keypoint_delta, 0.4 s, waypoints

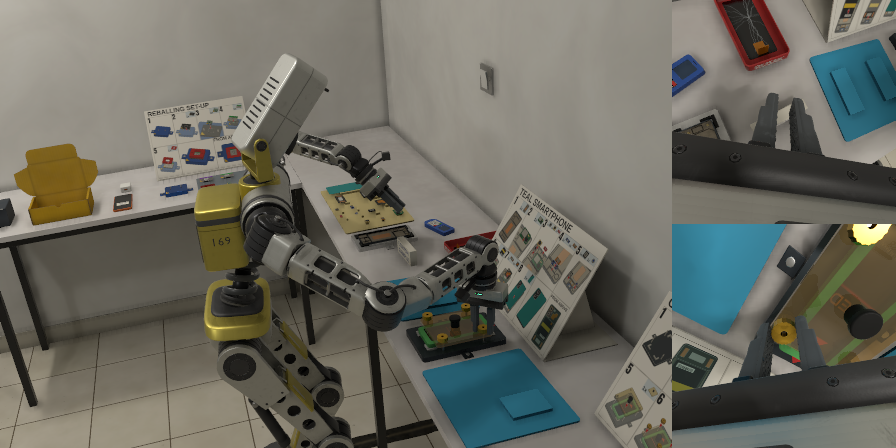R 255 1002 1500, 0 100 0, -87 0 49, 25. L 100 887 2001, 66 70 -27, -38 0 -93, 14. Base. Camera 1835, -4 42 91, 99 10 0

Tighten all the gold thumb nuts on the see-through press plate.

R500500500510499493488499506 B500500500
